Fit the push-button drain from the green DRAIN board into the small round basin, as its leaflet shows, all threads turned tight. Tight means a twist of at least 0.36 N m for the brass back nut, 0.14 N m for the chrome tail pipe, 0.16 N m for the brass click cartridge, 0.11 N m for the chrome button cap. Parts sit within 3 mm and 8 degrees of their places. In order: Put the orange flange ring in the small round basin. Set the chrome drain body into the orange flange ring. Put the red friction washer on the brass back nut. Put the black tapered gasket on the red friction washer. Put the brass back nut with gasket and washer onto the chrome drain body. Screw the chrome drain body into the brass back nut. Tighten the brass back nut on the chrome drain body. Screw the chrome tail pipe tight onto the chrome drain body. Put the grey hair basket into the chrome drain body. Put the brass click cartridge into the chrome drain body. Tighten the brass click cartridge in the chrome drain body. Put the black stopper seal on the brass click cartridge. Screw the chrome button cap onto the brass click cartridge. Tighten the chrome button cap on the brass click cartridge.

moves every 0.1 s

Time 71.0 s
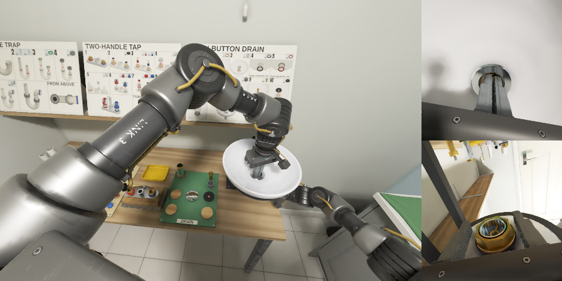C539 R542636351404484524476500403066e608610272 L546626350500600500405500470002e491526333 E521540

R499500501500514500500 L500499499500456500500
R501500502500518500500 L500500499500444500500
R502499503500519500500 L500500500500442500500
R502500503500519500500 L500500500500442500500
R502500502500519500500 L500500500500442500500
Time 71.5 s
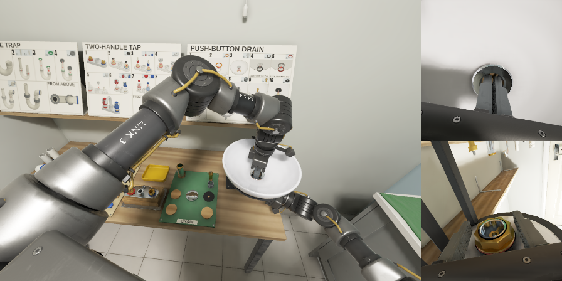C539 R542636352415484550449500414066e610624254 L546626350500600500465500406003e489533337 E521540

R502499502500519500500 L500500500500442500500
R502499502500519500500 L500500500500442500500e499509503
R502500502500519500500 L500500500500442500500
R502500501500519501500 L500500499501442500500e501502500
R502500501501519501500 L499500499500442501500e502497498
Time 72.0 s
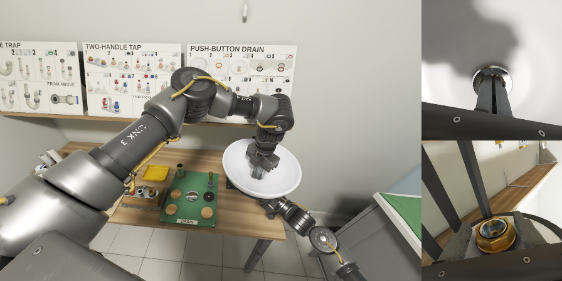C539 R543636353433485573426500433066e603635239 L546626350500600500555500416003e488538339 E521540

R502500501501518500500 L500499500500443500500e501498499
R502500501500519500500 L500500500500442500500e500500500
R501500502500519500500 L499501500500441500500e500499500
R501500502500519500500 L499500500500442500500e500500500
R502500501500519500500 L500499500500441500500e500500500
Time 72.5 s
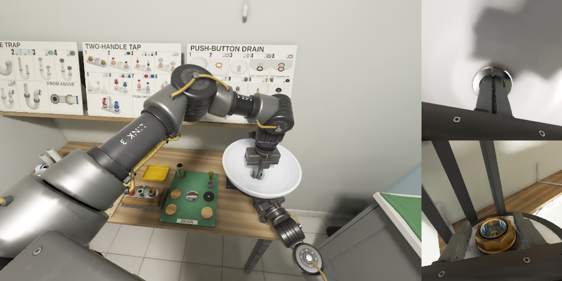C539 R544636354464484592407500463066e589643230 L546625350500600500599500514003e488536339 E521540

R503500500500519500500 L500500500500442500500e501502500
R503500500500519500500 L500500500500442500500e501501500
R502500500500519500500 L500500500500442500500e502499499
R502499501500519500500 L500499500500442500500e500499500
R502500501500518500500 L499500499500442500500e500499500
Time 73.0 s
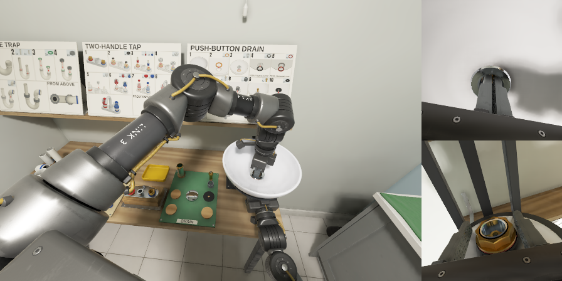C539 R546635354493484599400500492066e569648226 L546625350500600500547500588003e488536338 E521540

R502500500500518500500 L499500500500442500500e500499500
R502500499500519501500 L500500500500442500500e500501500
R502499499501518501478e463496509 L500500500500445500514e500501500
R501500500500511500500 L500500500500465500500
hold
